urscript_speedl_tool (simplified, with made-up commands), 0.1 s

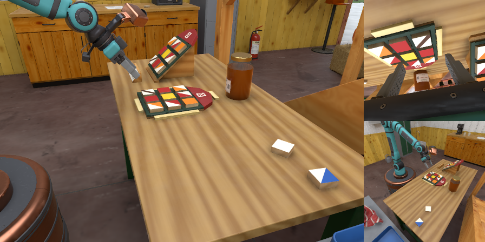R -163 295 876, 59 78 18, -30 0 95, 74. Camera 404, 0 49 87, 100 0 0

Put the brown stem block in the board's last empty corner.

speedl(in_tool([0.007, 0.001, -0.064, 0.00, 0.00, 0.00]), a=5)
rq_move(83)
